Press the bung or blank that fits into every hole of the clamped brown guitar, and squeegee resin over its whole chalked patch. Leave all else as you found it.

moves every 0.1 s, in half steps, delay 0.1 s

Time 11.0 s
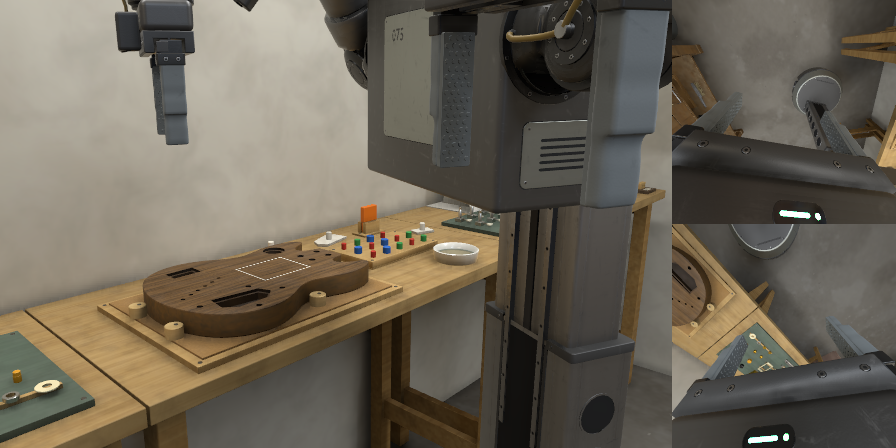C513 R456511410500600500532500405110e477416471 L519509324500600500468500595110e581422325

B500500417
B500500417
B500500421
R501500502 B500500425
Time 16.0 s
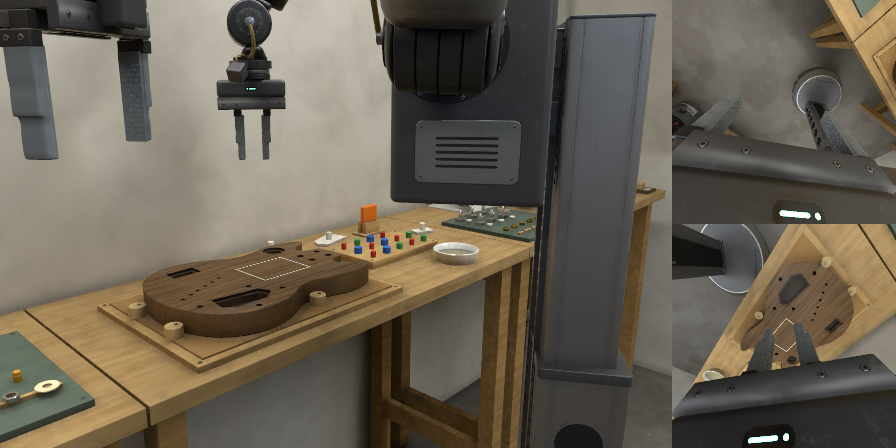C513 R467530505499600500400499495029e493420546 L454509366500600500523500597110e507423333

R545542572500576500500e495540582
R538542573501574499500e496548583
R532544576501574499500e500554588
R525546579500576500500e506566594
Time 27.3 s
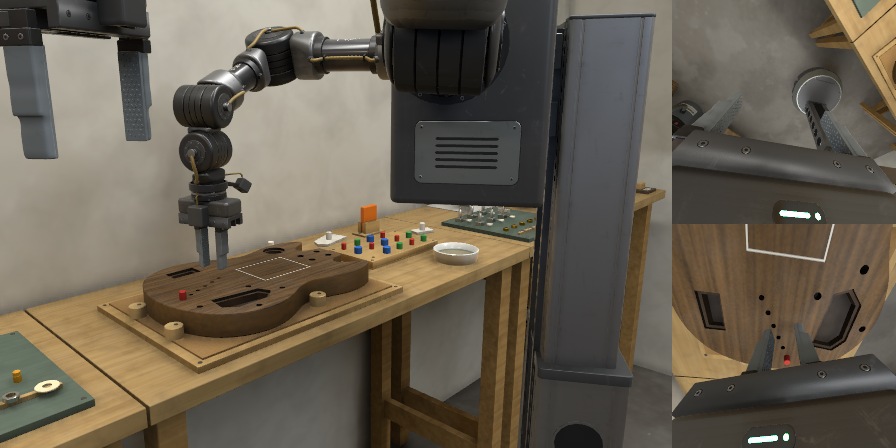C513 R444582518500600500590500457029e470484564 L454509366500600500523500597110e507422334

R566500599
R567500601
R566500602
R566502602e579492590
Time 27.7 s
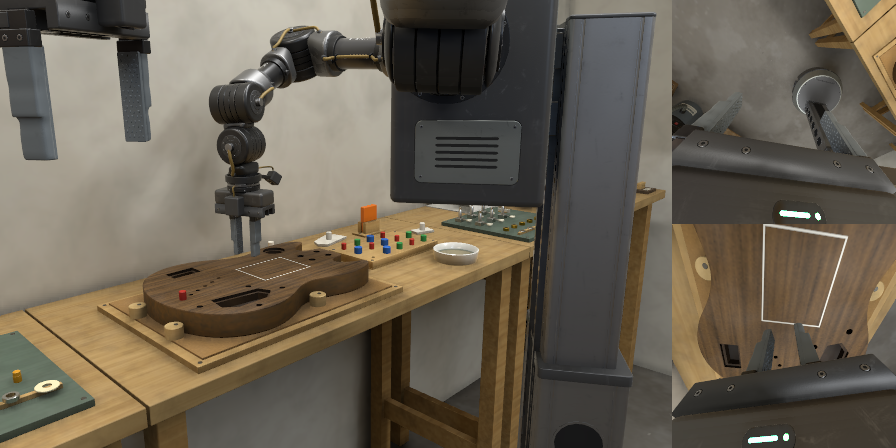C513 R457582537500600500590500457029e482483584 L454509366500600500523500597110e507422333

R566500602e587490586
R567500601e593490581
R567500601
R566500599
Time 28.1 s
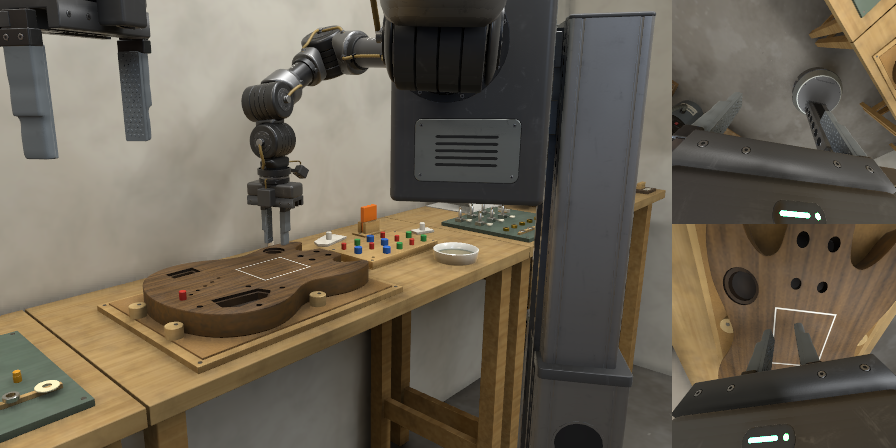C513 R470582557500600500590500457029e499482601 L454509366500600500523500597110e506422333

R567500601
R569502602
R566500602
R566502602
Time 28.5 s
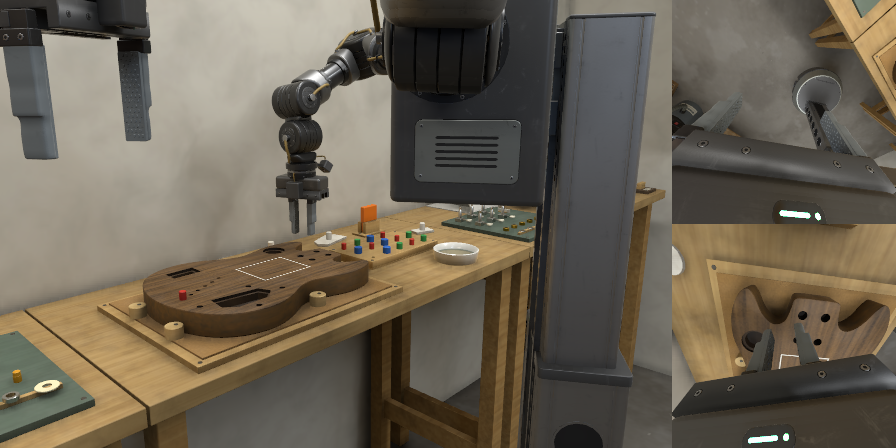C513 R483582577500600500590500457029e521483614 L454509366500600500523500597110e507422333

R566504599500500500500
R566510599
R565516598
R554528583
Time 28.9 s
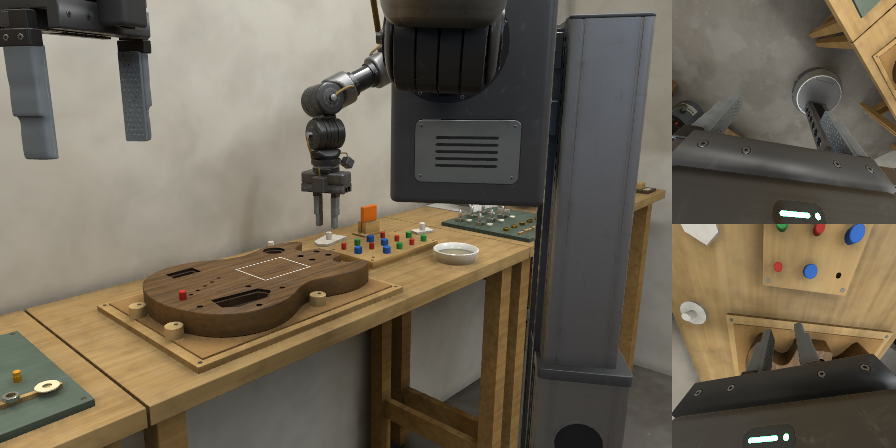C513 R496583597500600500590500457029e544485621 L454509366500600500523500597110e507422333

R543538564
R523542535
R509536516e501516499
R501524504e496516498
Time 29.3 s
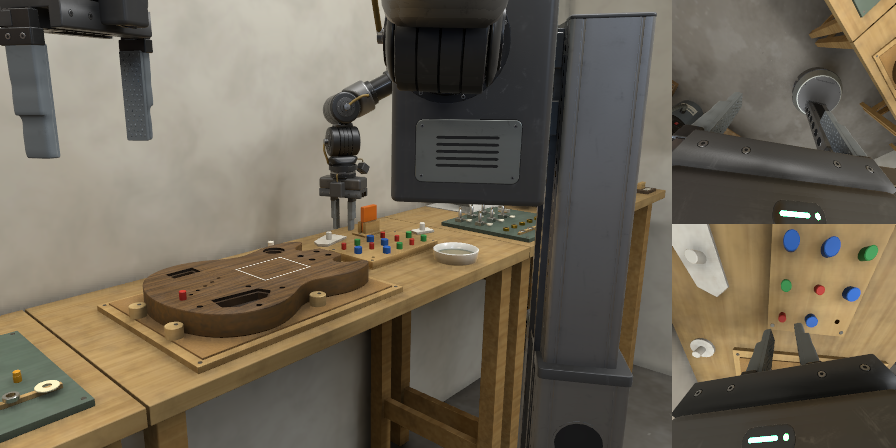C513 R505589610500600500590500457029e555488621 L455509366500600500523500597110e507422333

hold
hold
hold
hold
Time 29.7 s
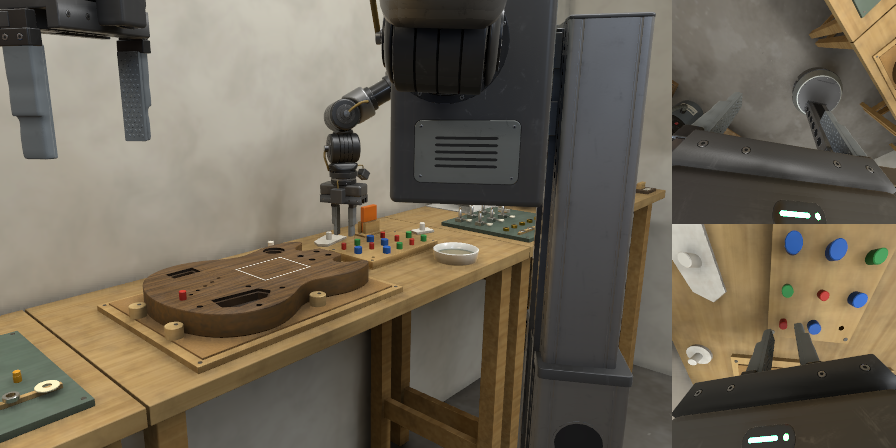C513 R505592611500600500590500457029e555490621 L454509366500600500523500597110e507422333

R499512499
R496524498
R499534499
R500534500
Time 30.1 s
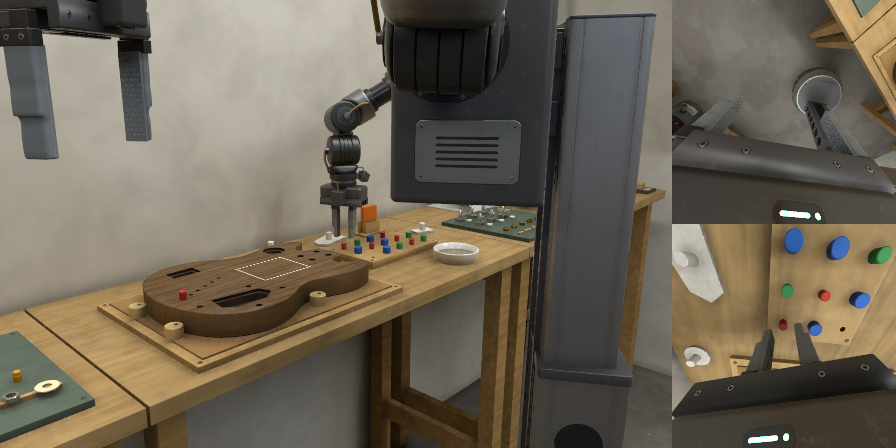C513 R505594610500600500590500457029e554491621 L454509366500600500523500597110e507422333

R500528500
R500520500
hold
hold
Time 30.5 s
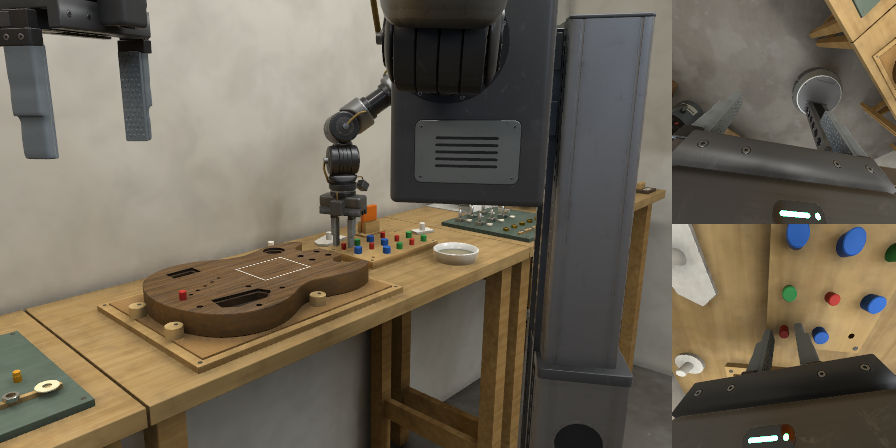C513 R505600610500600500590500457029e551493621 L454509366500600500523500597110e507422333

hold
R500500500501500501471
hold
hold
hold
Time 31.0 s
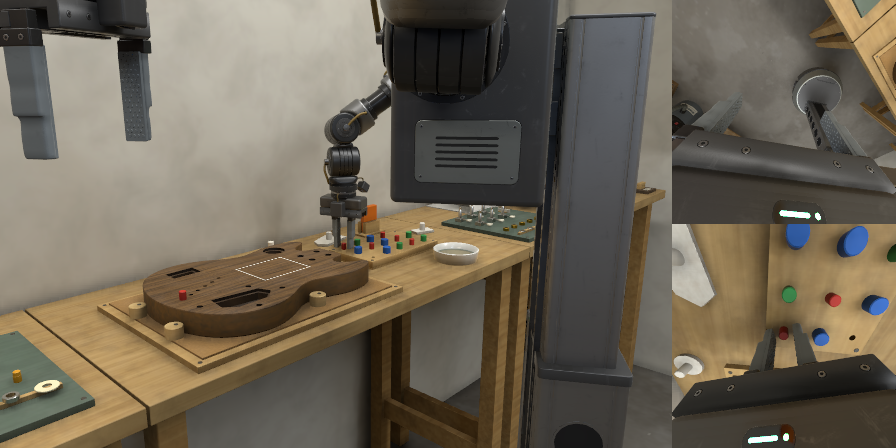C513 R505601610500600500590500457018e552493621 L454509366500600500523500597110e507422333

hold
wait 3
R500482500499500499500
R500462500
R498440494
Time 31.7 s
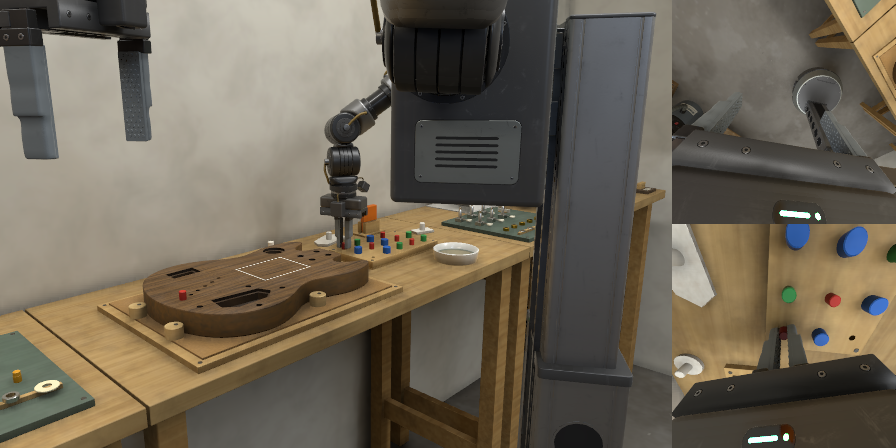C513 R505600610500600500590500457011e552493621 L454509366500600500523500597110e507422333

R494426487
R475422463
R457430436e457476500
R442450413e422476494
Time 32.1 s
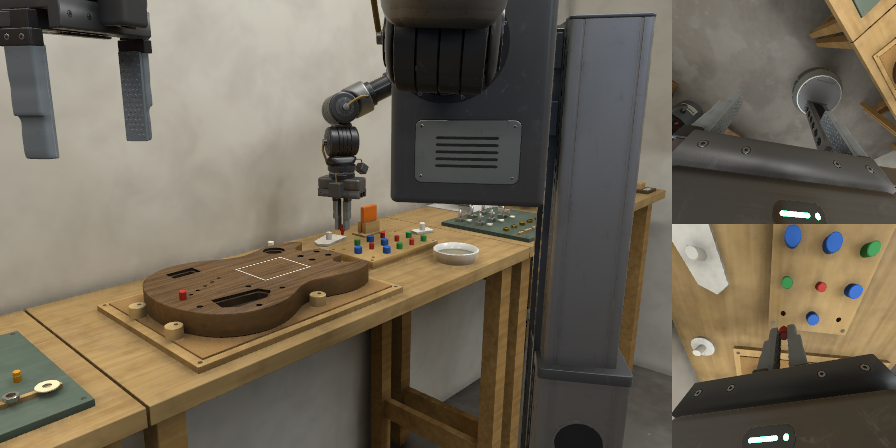C513 R503586608500600500590500457011e555489621 L455509366500600500523500597110e507422334

R434468404e401480491
R433486399e389490480
R431494398e383490473
R434500398e383496464
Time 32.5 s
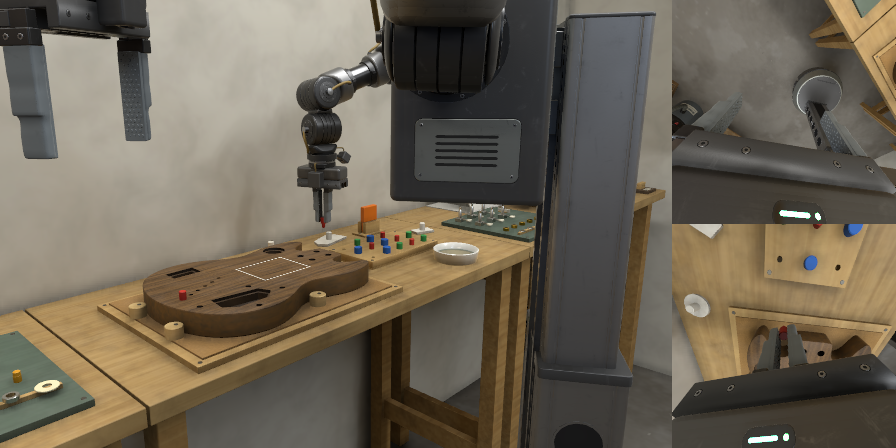C513 R491579590500600500590500457011e537485619 L454509366500600500523500597110e506422333

R431500398e381494456
R434502398
R431498398
R431502398
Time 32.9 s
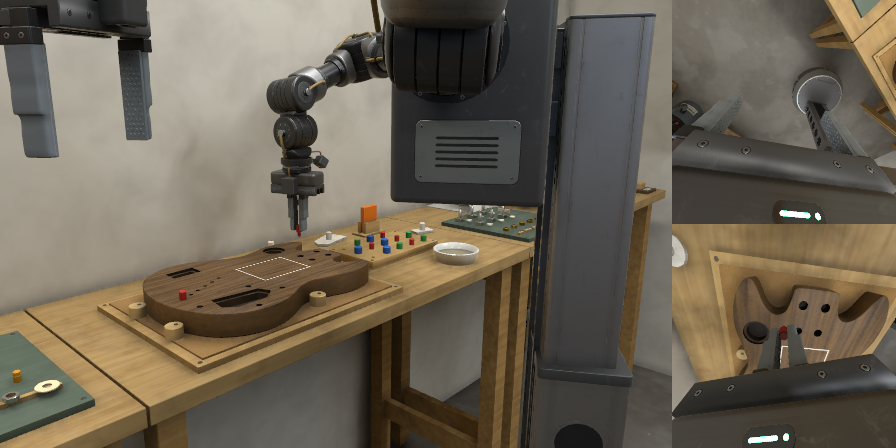C513 R477579570500600500590500457011e513484611 L454508366500600500523500597110e507422333

R431498398
R433500399e406500423
R433500399e412498418
R431498398e418502413
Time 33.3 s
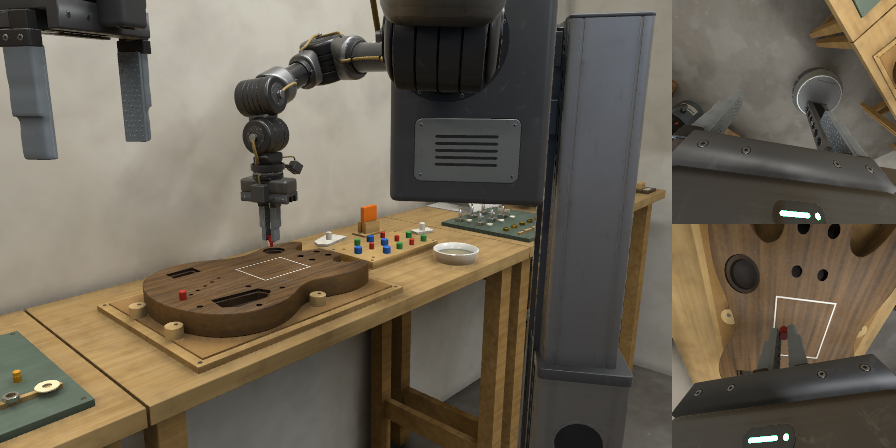C513 R464579550501600500590499457011e493485596 L454509366500600500523500597110e506422333

R431498398e425506409
R433500397e430502402
R433500397499500501500e437498401
R433500399e444486395
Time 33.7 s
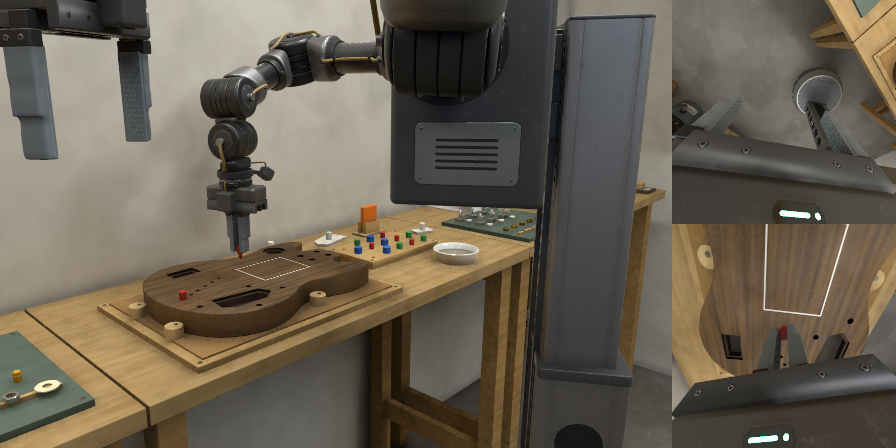C513 R451579530501600500590499457011e477486578 L454509366500600500523500597110e507423334

R436502407e453486395
R444502419
R455502433
R472510456
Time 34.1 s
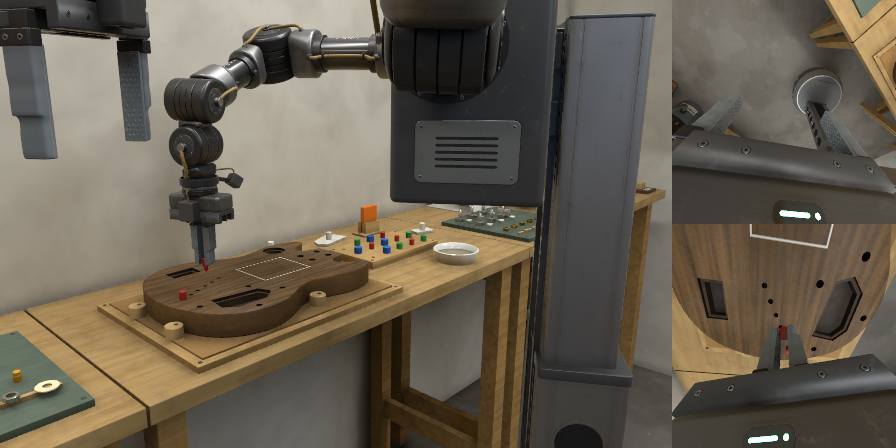C513 R438579511501600500590499457011e468484557 L454509366500600500523500597110e507422334

R483512475
R495510491
hold
hold
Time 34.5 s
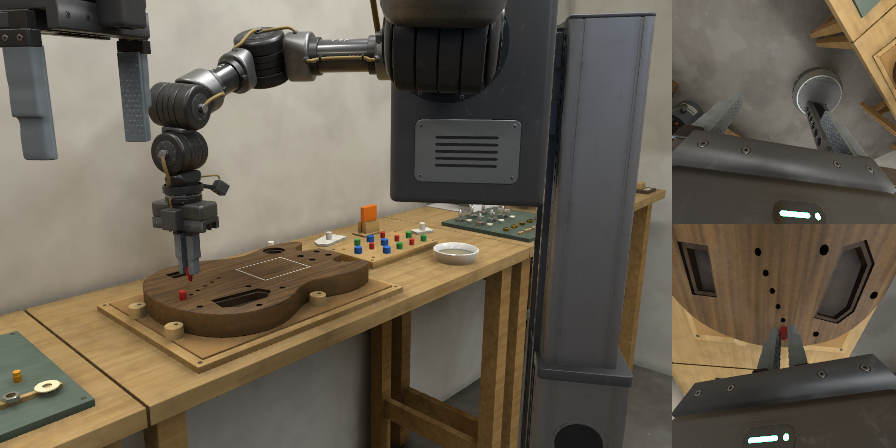C513 R434581504500600499590499457011e465486550 L454509366500600500523500597110e506422333

R500500500
hold
R497508500
R496520501
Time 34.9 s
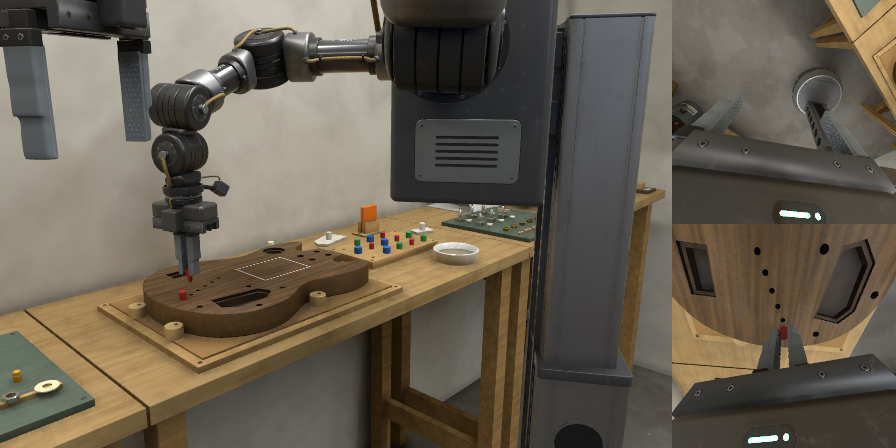C513 R434581504500600499590500457011e465486550 L454509366500600500523500597110e506422333

R497530500501500501500
R499530501
R500528500
R501526501
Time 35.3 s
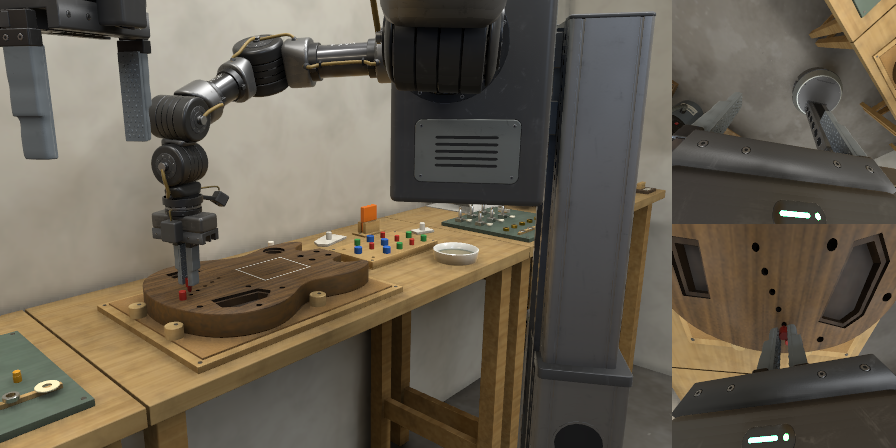C513 R433587504500600500590500457011e465490548 L454509366500600500523500597110e507422333

R500524500
R500524500
R499530501
R499534501
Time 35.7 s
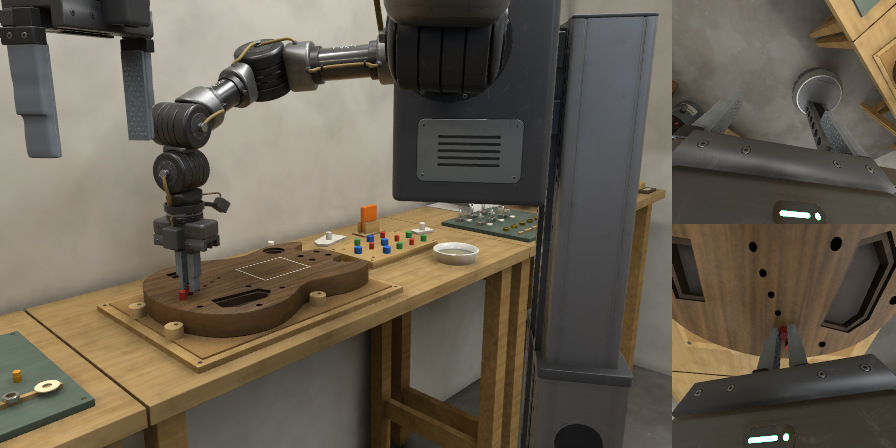C513 R433589504499600500590501457011e465492548 L455509366500600500523500597110e506422333

R499536501
hold
hold
R500514500
R500500500
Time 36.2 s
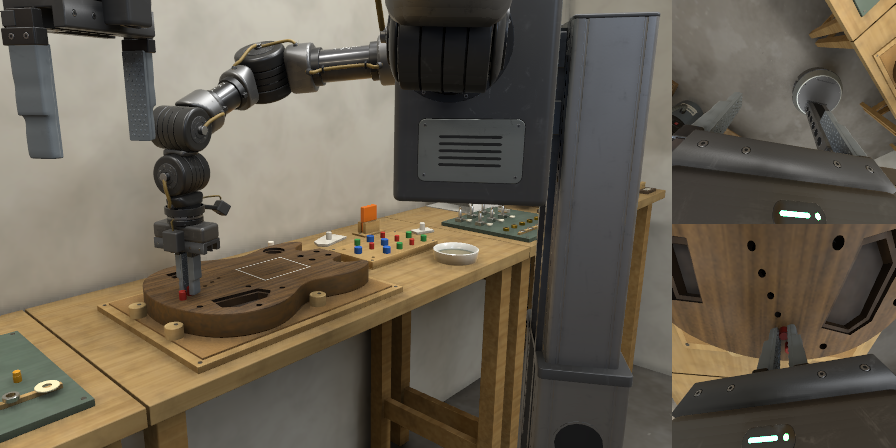C513 R433590504499600500590501457011e465493548 L455509366500600500523500597110e506422333

R500498500
R500498500500500497510
R500498500500500500500
hold
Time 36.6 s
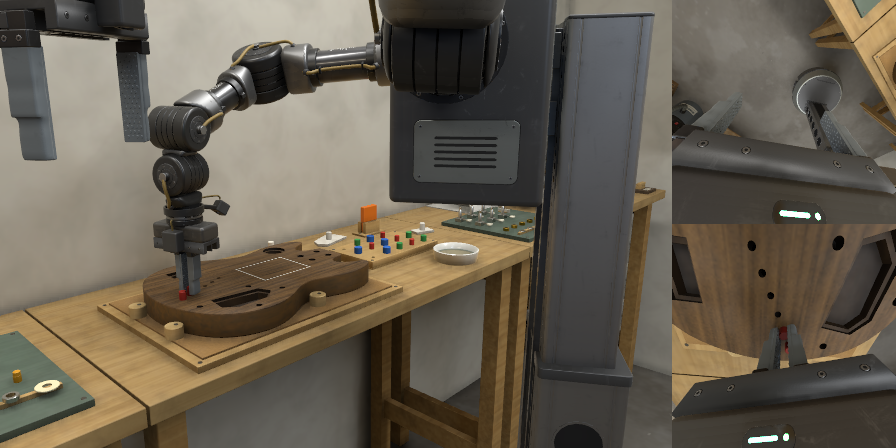C513 R433590504500600500590500457017e465493548 L454509366500600500523500597110e507422333

hold
R500496500
R500480500
R504462504e501468510
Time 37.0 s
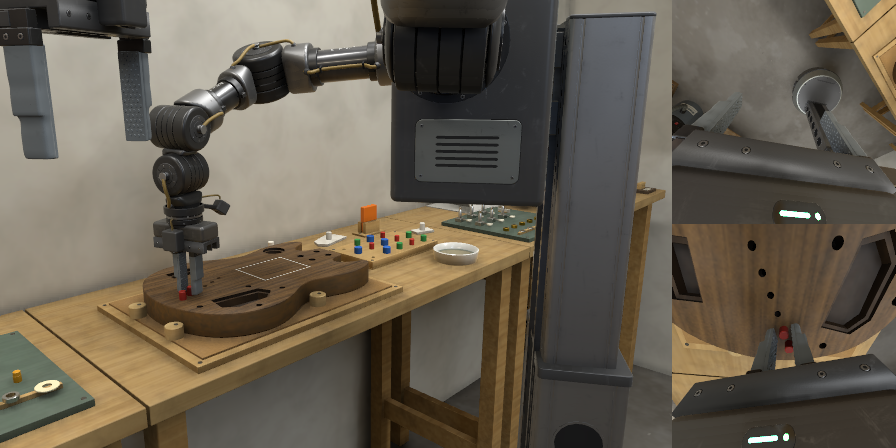C513 R433590504500600500590500457021e465493548 L454509366500600500523500597110e507422333

R524458527e508462539
R545468554500500500508
R565482579
R574488592
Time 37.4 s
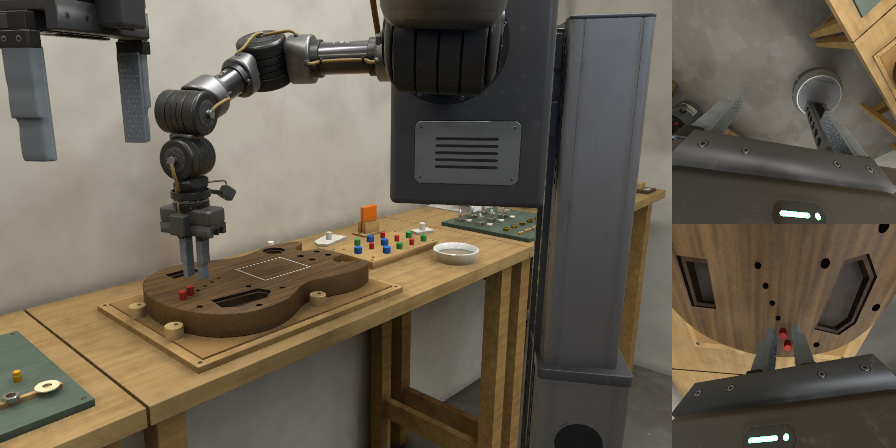C513 R438583509500600500590500457025e467487555 L454509365500600500523500597110e507423334

R580496597
R582498596e556488603
R581500594
R579500593
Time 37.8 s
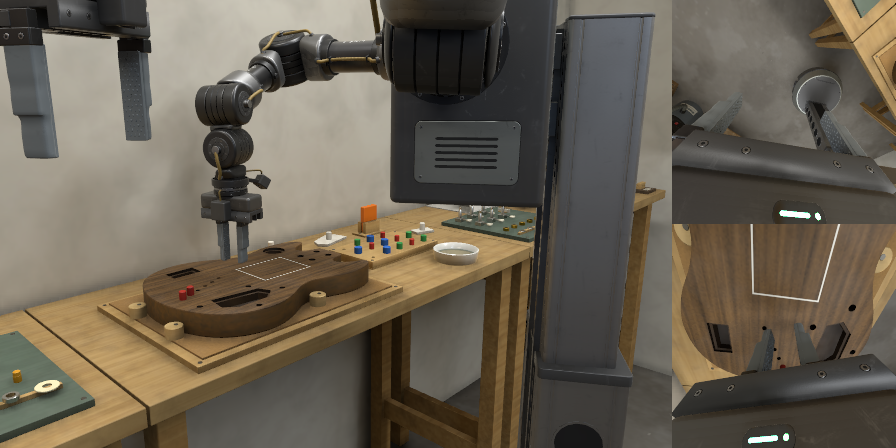C513 R453582527499600500590500457029e476485576 L454509366500600500523500597110e507423334

R581502594
R582502599
R582500599
R580500597e599496578
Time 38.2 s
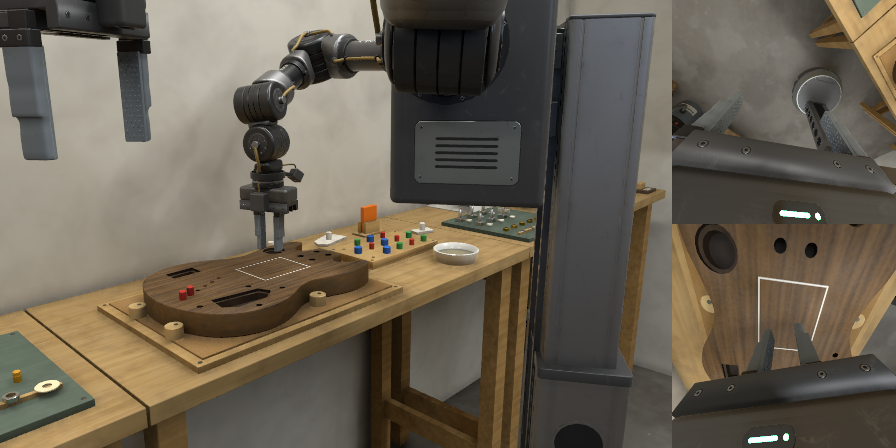C513 R468582546500600500590500457029e491485595 L454509366500600500523500597110e507423333

R582500596e606494575 Le499500499
R582500596
R579498593
R581502594
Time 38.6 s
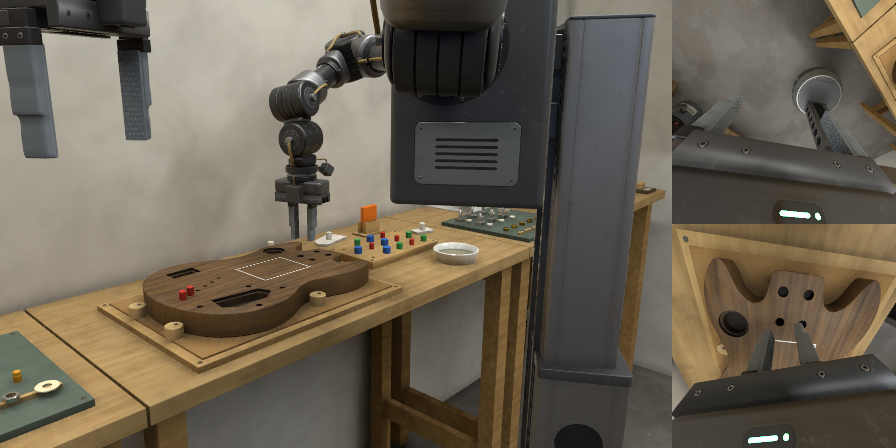C513 R482582562500600500590500457029e513484610 L454509366500600500523500597110e507422333

R579500596
R580500597
R582502596
R581502594
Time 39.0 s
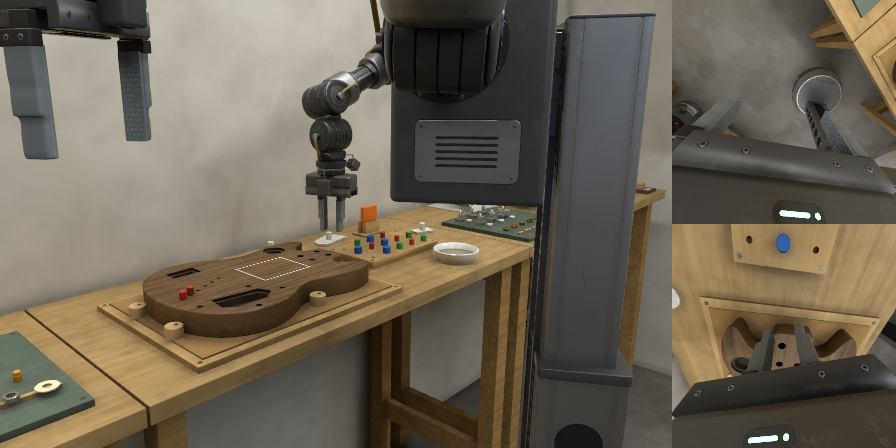C513 R498582581500600500590500457029e540486620 L454509366500600500523500597110e506423333

R579508596
R575516591
R566530578
R550538560
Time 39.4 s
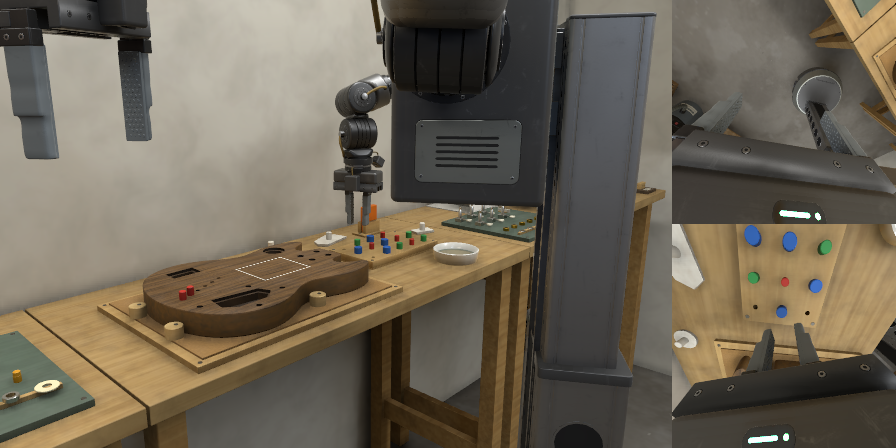C513 R515583602500600500590500457029e567489621 L454509366500600500523500597110e507423333

R529542536
R512538516
R504524504
hold
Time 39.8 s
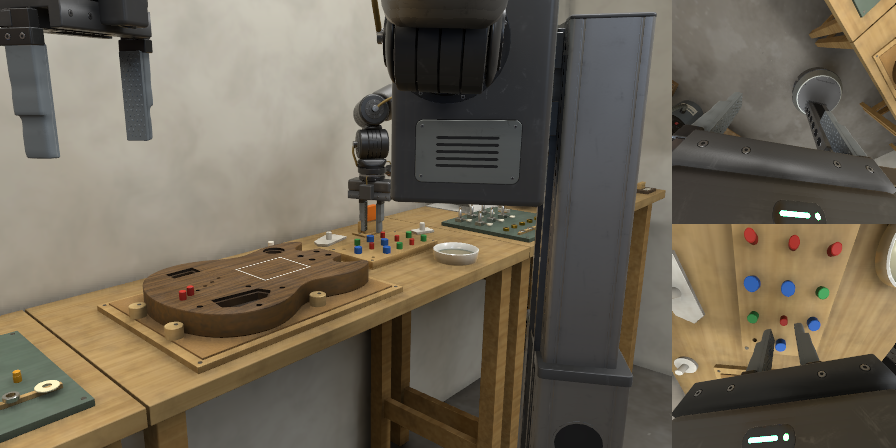C513 R523591610500600500590500457029e574491620 L455509366500600500523500597110e507423333

R500500500
hold
hold
R499512499
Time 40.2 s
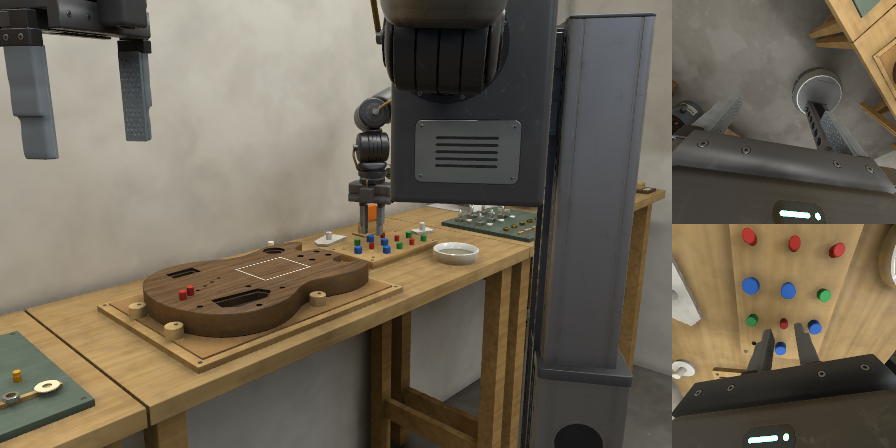C513 R523592611500600500590500457029e574491620 L454509366500600500523500597110e506423333

R497526497
R499536499
R499536499
R500528500
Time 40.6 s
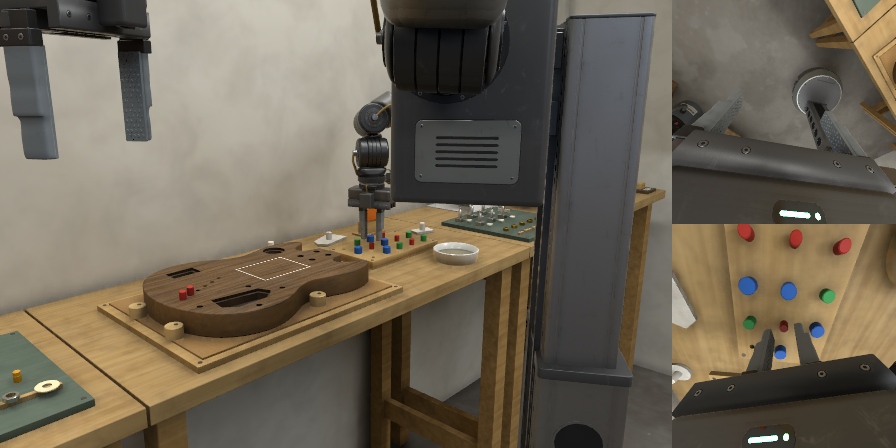C513 R522596610500600500590500457029e571491620 L454509366500600500523500597110e507423333

R500520500
hold
hold
hold
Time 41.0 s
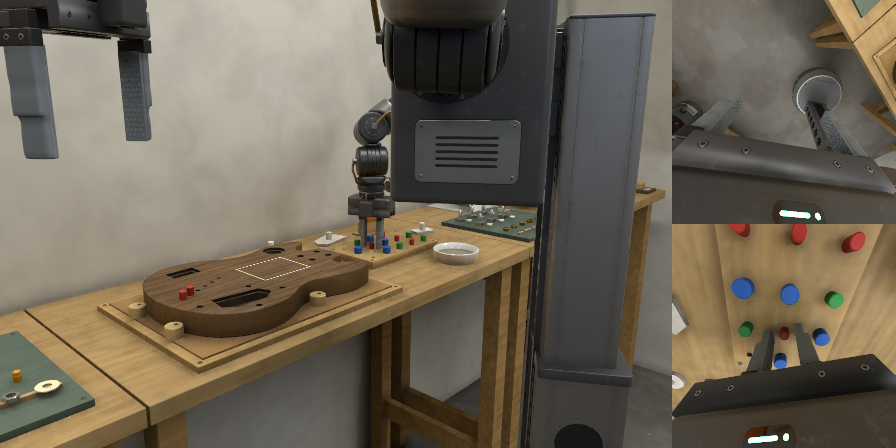C513 R522601610500600500590500457029e568492621 L454509366500600500523500597110e507423333

R500500500500500500471
hold
hold
hold
hold
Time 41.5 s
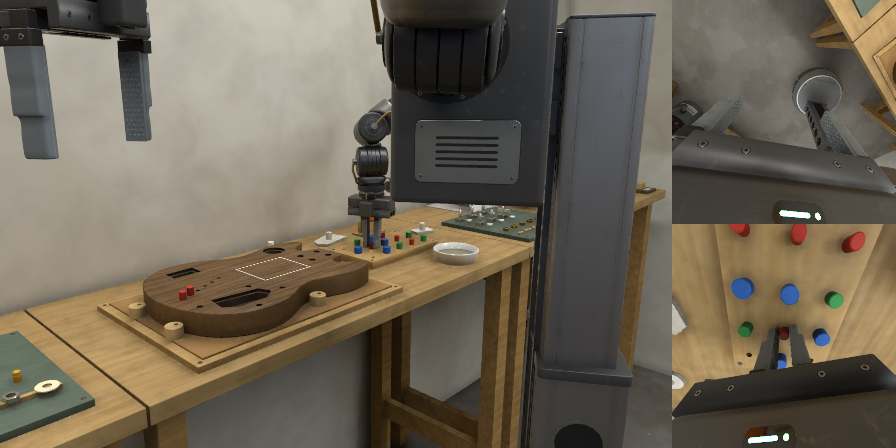C513 R522601610500600500590500457012e568492621 L454509366500600500523500597110e506423333

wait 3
R500484500
R500464500
R497442497
R494428490
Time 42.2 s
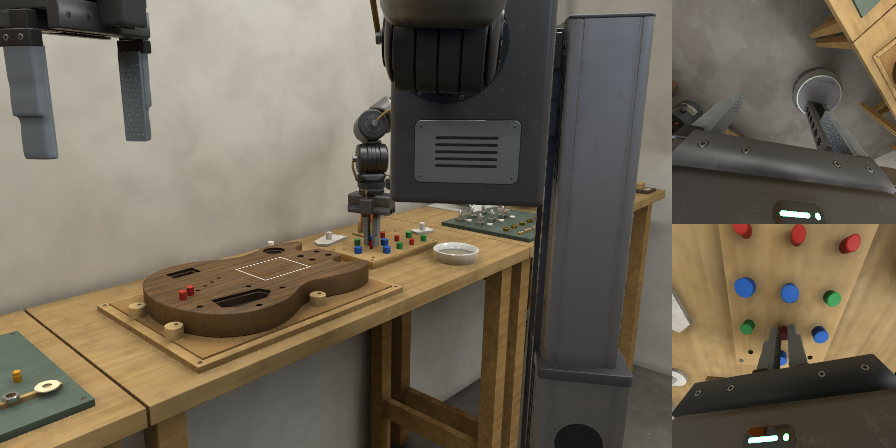C513 R522598610500600500590500457011e570491620 L454509366500600500523500597110e506423333

R475422469
R455428446
R436446428
R427466418
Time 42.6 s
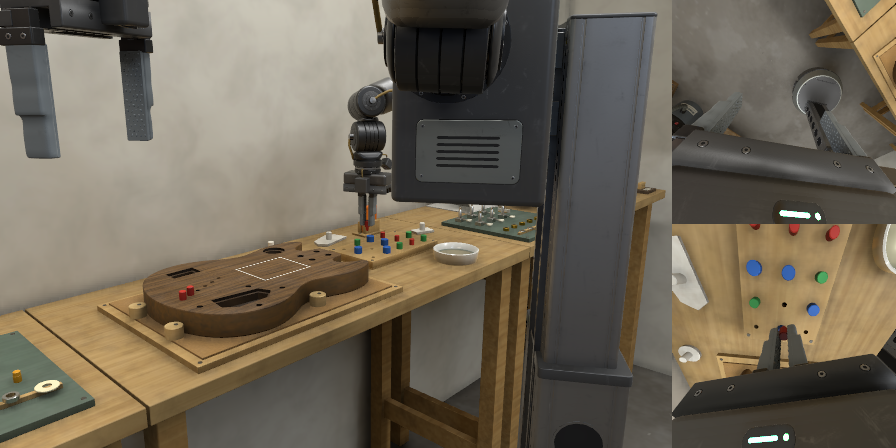C513 R518584605499600500590501457011e571490620 L455509366500600500523500597110e506422333

R423484413
R422494409
R423498410500500500500
R423500410e364494476
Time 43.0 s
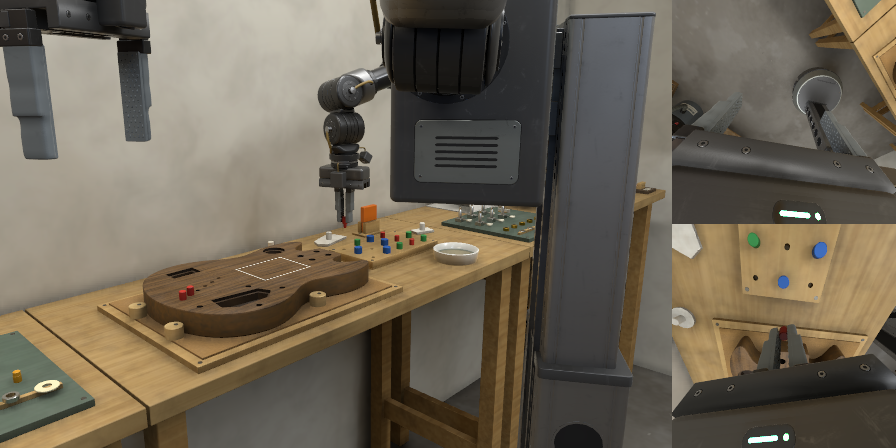C513 R503579589500600500590500457011e549488621 L454509366500600500523500597110e506422333

R423500410e366492466
R423500410e371494457
R423500410e373486447 Le499502501
R423500410e376482436
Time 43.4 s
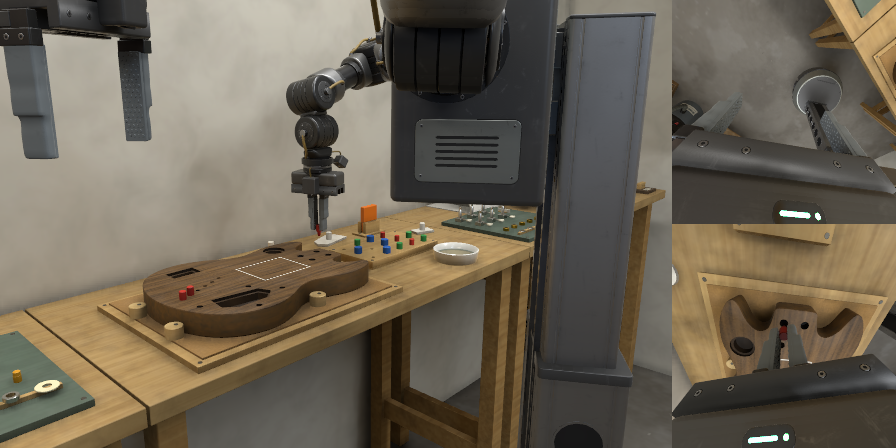C513 R488579571500600501590500457011e522487615 L454509366500600500523500597110e506422333

R423498413e388482434
R425498412e398492430
R425498412e404496422
R423502410
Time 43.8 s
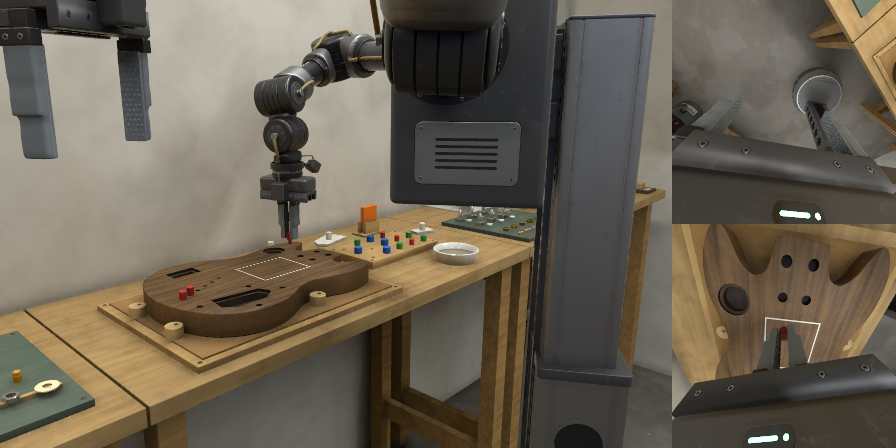C513 R473579554500600501590500457011e499484601 L454509366500600500523500597110e507423333

R423500410
R425498412
R425498412
R423500413
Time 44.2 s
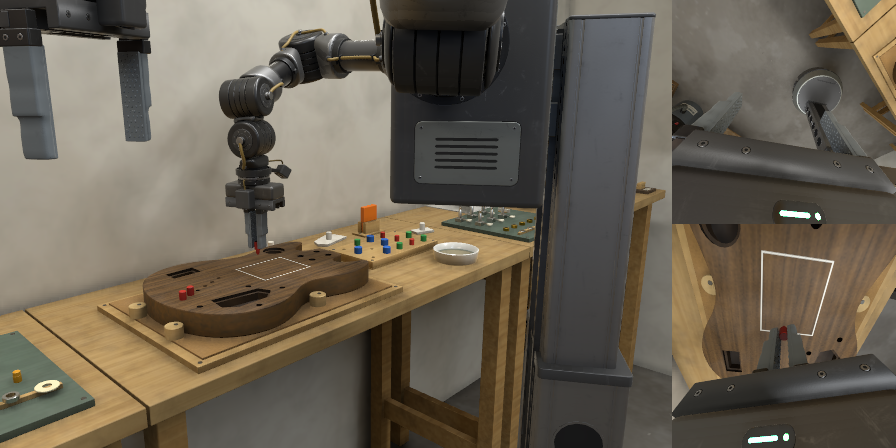C513 R458579536500600501590500457011e482484585 L454509366500600500523500597110e507423333

R425502415e445504404
R430502418e452502409
R438502427e461502417
R450504440e472504429
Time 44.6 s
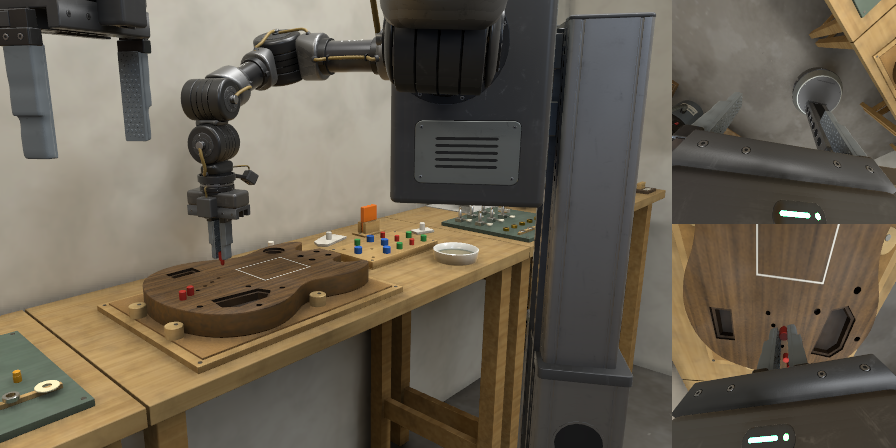C513 R444579519501600501590500457011e471485567 L454509366500600500523500597110e507423333

R467510463
R480512480
R492512494
hold
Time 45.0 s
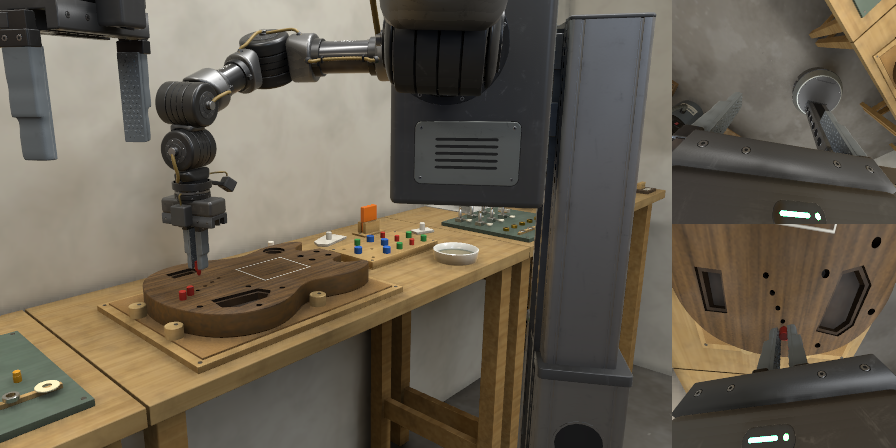C513 R436581510500600501590500457011e467487556 L454509366500600500523500597110e507423333

hold
hold
R500512500
R497524500
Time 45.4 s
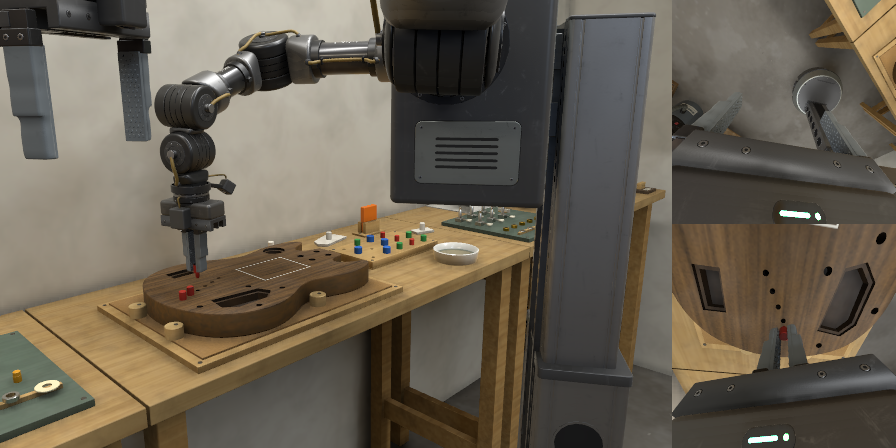C513 R436582510500600500590500457011e467487555 L454509366500600500523500597110e507423333

R499532501
R499528501
R501526501
R501524499
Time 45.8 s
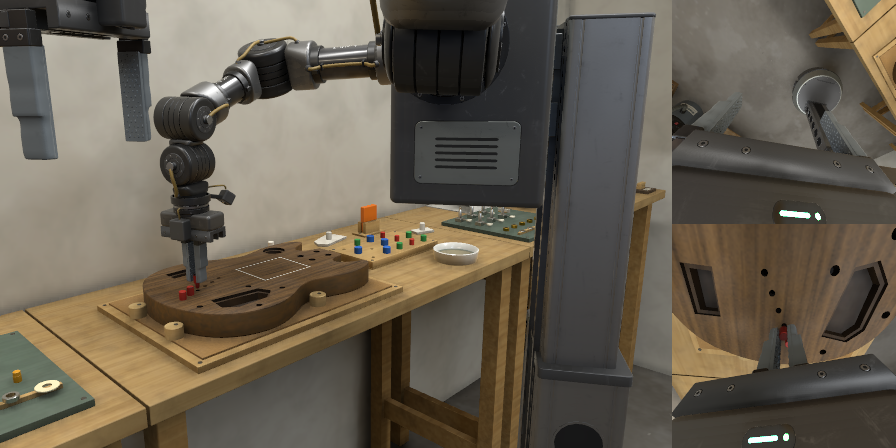C513 R435587510500600500590500457011e467491554 L454509366500600500523500597110e507423333

R500524500
R501526501
R500530500
R501534501499500499500
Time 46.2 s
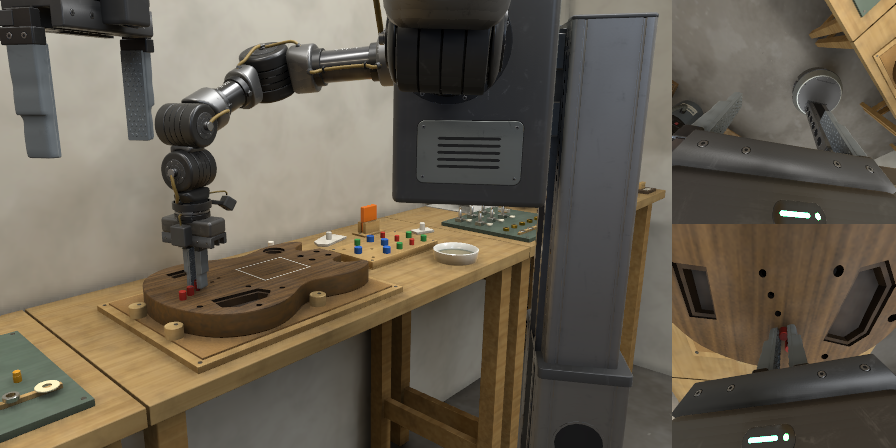C513 R436590510499600501590501457011e467493554 L455509366500600500523500597110e507423333

R501532501
hold
hold
R500512500
R501500499
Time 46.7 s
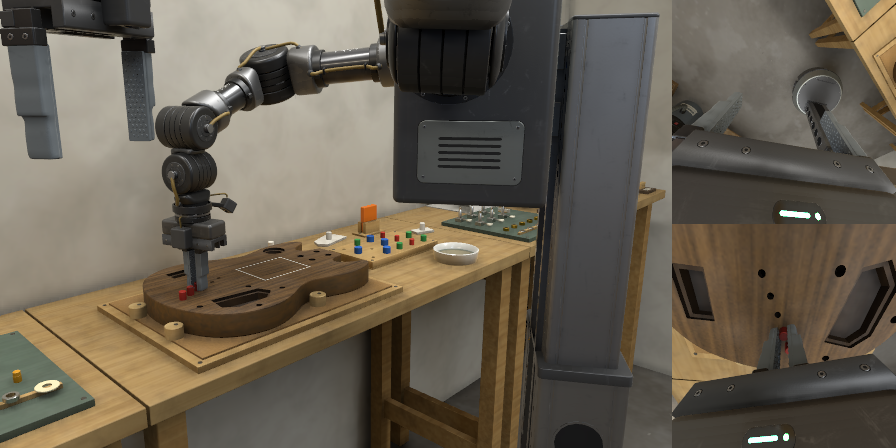C513 R436591510500600500590500457011e467494554 L455509366500600500523500597110e506423333

R501496499
R501496499500500500510
hold
hold
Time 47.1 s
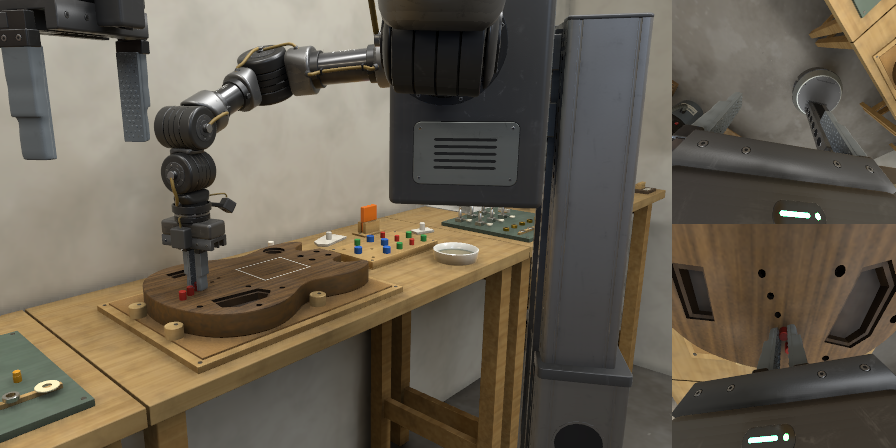C513 R436591510500600500590500457011e467494554 L454509366500600500523500597110e507423333

hold
R499496501
R500482503
R505464506
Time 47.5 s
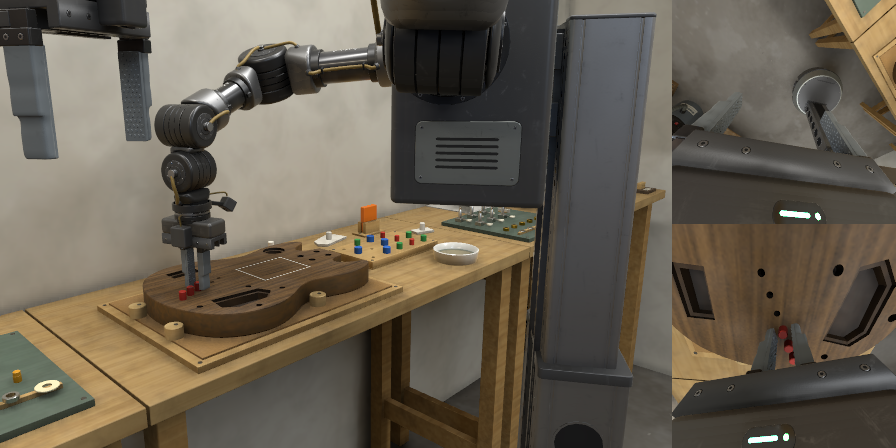C513 R436590510500600500590500457021e467494554 L454509366500600500523500597110e507423333

R526458523
R548466545500502500508e519468561
R570478567
R580490579499500499500
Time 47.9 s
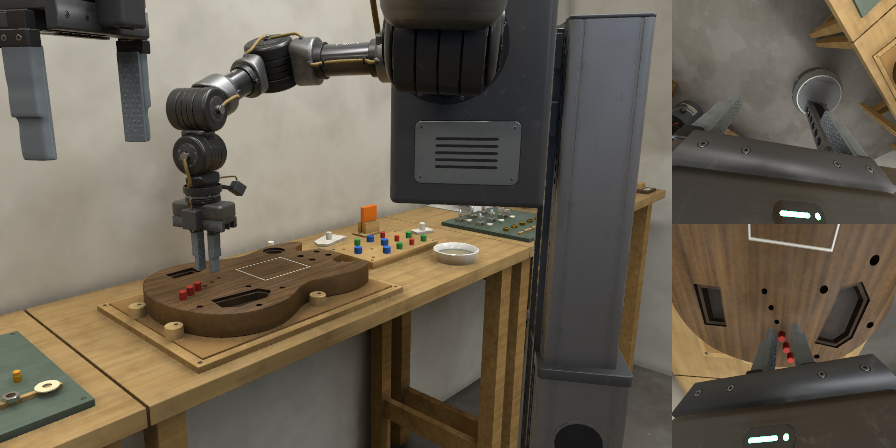C513 R442582516500600501590501457021e469488561 L454509366500600500523500597110e507423333

R587496586
R590498586
R588500582
R588500582
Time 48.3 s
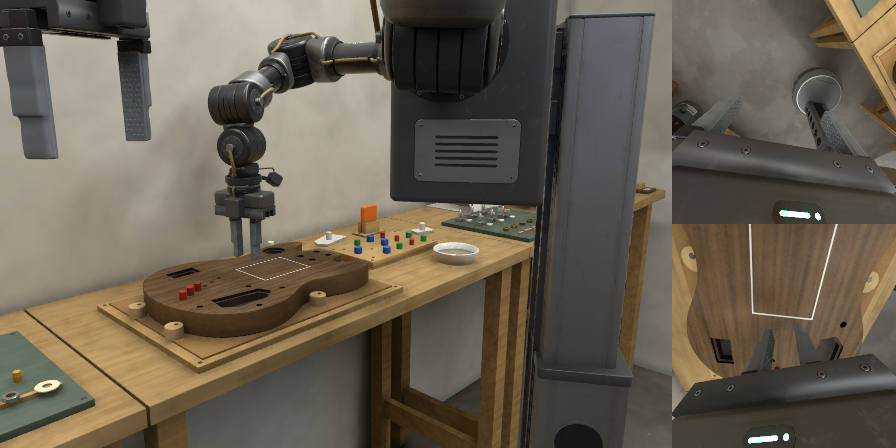C513 R458581532500600500590500457029e479487580 L454509366500600500523500597110e506423333

R587500583e575492585
R588500585
R587500583
R587502583
